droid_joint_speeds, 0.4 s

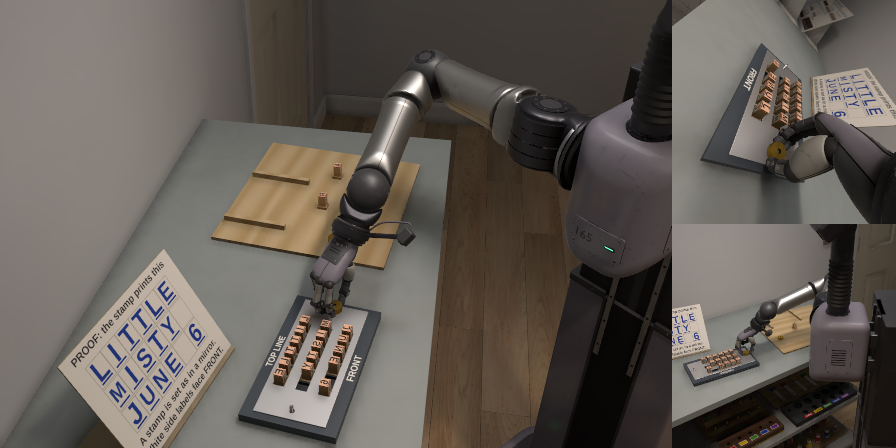R joints 96 102 64 131 -123 -43 32, 387 -290 36, -1 1 -100, 99 15 -1, 18, tips 12 25 104, 20 56 106, 5 56 105, -9 35 47. Torso joints 793. Base. Camera 1001 448 935, -51 -61 -61, -77 64 0

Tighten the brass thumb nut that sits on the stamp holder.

[0.32, -0.73, -0.40, 0.14, -0.48, -1.50, 2.63, 0.96, 0.000, 0.000, 0.000, 0.000, 0.000, 0.000, 0.000, 0.000, 0.000, 0.000, 0.000, 0.000, -0.002, 0.000, 0.000, 0.000]
